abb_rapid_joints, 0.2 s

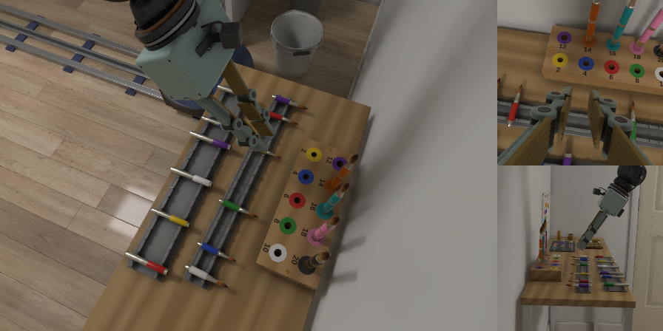R joints -29 41 117 83 28 43, 623 509 941, 1 53 -85, 100 -2 0, 25. Torso joints 164. Camera 882 596 1427, -36 -15 -92, -37 93 -1
MoveAbsJ [-29.1,41.5,117.3,82.5,27.7,43.0], vmax, fine, tool0;
g_MoveTo 24.7;
Set_torso [164.4];

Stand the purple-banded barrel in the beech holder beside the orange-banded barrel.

MoveAbsJ [-31.0,40.4,115.7,63.1,22.5,63.2], vmax, fine, tool0;
